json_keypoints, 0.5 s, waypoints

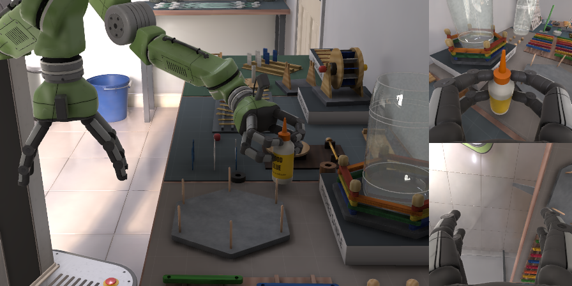R 462 -418 128, 0 0 -100, 89 45 0, 126, tips 18 -74 147, 18 74 147, -18 74 147, -18 -74 147. L 733 -131 82, 73 -60 -32, -63 -77 1, 17, tips 19 18 130, 18 -15 129, -18 -23 129, -18 25 129. Base. Camera 951 -1079 503, -33 86 -39, 93 35 -1
{"right": {"points": [462.0, -417.8, 248.1, 397.0, -451.2, 128.1, 527.2, -385.0, 128.0], "thumb": [18.4, -73.8, 146.7], "index": [18.4, 73.7, 146.7], "middle": [-18.4, 73.7, 146.7], "ring": [-18.4, -73.7, 146.7]}, "left": {"points": [645.6, -59.1, 120.5, 721.2, -145.9, 81.9, 744.9, -117.1, 81.3], "thumb": [18.6, 17.9, 129.6], "index": [18.4, -15.4, 129.5], "middle": [-18.4, -23.4, 129.3], "ring": [-18.4, 24.9, 129.4]}, "base": [0.0, 0.0, 0.000]}

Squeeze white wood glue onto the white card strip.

{"right": {"points": [461.7, -416.2, 248.9, 396.7, -449.7, 128.9, 526.9, -383.4, 128.8]}, "left": {"points": [646.1, -58.4, 118.6, 726.4, -139.3, 79.6, 740.7, -121.9, 79.3], "thumb": [18.5, 14.3, 128.2], "index": [19.4, -7.4, 125.6], "middle": [-17.4, -13.4, 125.3], "ring": [-17.4, 11.9, 123.4]}, "base": [-0.2, 0.1, 0.000]}
